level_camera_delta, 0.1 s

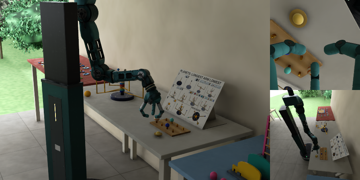R 98 680 1801, -1 100 1, -75 -1 66, 39, tips 0 -28 136, 24 14 136, -24 14 136. Base. Camera 769, 0 28 96, 100 0 0

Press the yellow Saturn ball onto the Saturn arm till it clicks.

R523516461499505500500t500500500i500500500m500500500 B500500500
